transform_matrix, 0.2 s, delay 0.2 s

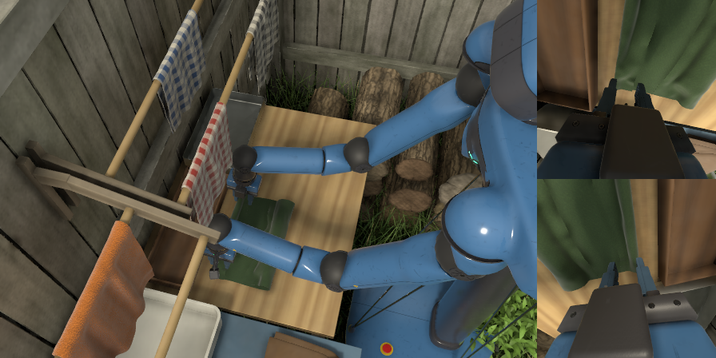R 643 -32 58, 10 0 -99, 99 0 10, 34. L 646 188 59, 10 0 -99, -99 -1 -10, 35. Base. Camera 289 687 1423, 19 -50 -85, -96 -28 -5
right matrix: 0.004 0.995 0.101 0.643 1.000 -0.004 0.000 -0.032 0.000 0.101 -0.995 0.058; gripper: 0.034
left matrix: 0.005 -0.995 0.103 0.646 -1.000 -0.006 -0.001 0.188 0.002 -0.103 -0.995 0.059; gripper: 0.035
base: 0.000 0.000 0.000

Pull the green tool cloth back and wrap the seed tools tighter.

right matrix: 0.004 0.995 0.100 0.648 1.000 -0.004 0.000 -0.035 0.000 0.100 -0.995 0.053
left matrix: 0.005 -0.995 0.098 0.649 -1.000 -0.006 -0.001 0.191 0.002 -0.098 -0.995 0.054
